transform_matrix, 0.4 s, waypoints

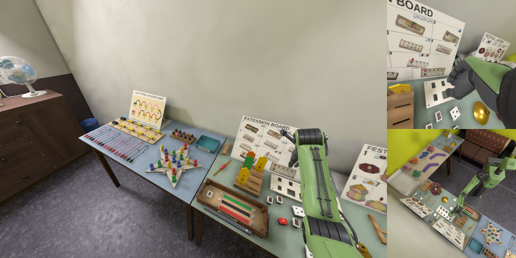R 587 -420 981, -1 11 -99, 45 -89 -10, 16, tips 15 32 124, 23 62 125, 7 62 125, -10 40 66. Base. Camera 138 9 1470, 81 8 -58, 10 -99 0
matrix: 0.891 0.454 -0.008 0.587 0.453 -0.885 0.105 -0.420 0.041 -0.097 -0.994 0.981; gripper: 0.016; thumb: 0.015 0.032 0.124; index: 0.023 0.062 0.125; middle: 0.007 0.062 0.125; ring: -0.010 0.040 0.066
base: 0.000 0.000 0.000

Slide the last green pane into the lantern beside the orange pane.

matrix: 0.891 0.454 -0.008 0.586 0.452 -0.886 0.105 -0.422 0.040 -0.097 -0.994 0.981; thumb: 0.015 0.032 0.125; middle: 0.007 0.061 0.125
base: 0.000 0.000 0.014
